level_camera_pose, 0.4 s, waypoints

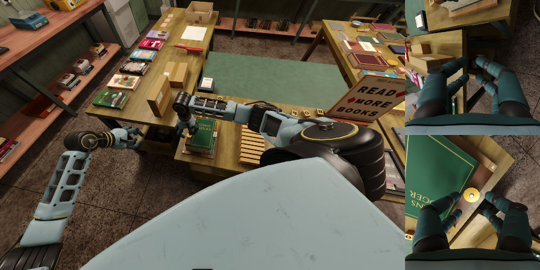R -78 620 376, 0 100 0, -93 0 -36, 41, tips 18 -29 131, 19 29 131, -19 29 131, -19 -29 131. L -300 551 304, 33 80 51, -14 57 -81, 11, tips 19 13 131, 19 -14 131, -19 -14 131, -19 14 131. Base. Head -30 60. Camera 740, 0 87 50, 100 0 0
R480655344500600500407500464041t500500500i500500500m500500500r500500500 L425638326533580551486557419011t500500500i500500500m500500500r500500500 B500500500 E500500

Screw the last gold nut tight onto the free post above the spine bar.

R477655340500600500482500402042 L425638326533580551485557420011
